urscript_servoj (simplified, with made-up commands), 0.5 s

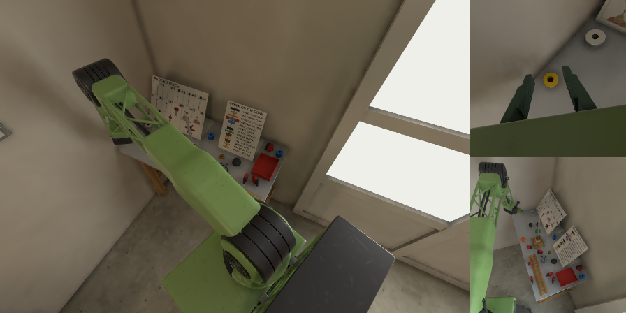R joints -2 77 82 -149 29 -14, 1117 -33 62, 71 -23 -67, -32 -95 0, 53. Torso joints 873. Base. Camera -7 143 1066, 43 -42 -80, -70 -71 0
servoj([-0.0268, 1.3505, 1.4354, -2.6023, 0.5148, -0.2383])
rq_move(126)
set_torso([0.873])
set_base([0.000, 0.000, 0.0000])

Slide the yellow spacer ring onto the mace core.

servoj([-0.0240, 1.3987, 1.3749, -2.5959, 0.5041, -0.2481])
set_base([0.000, 0.000, -0.0002])
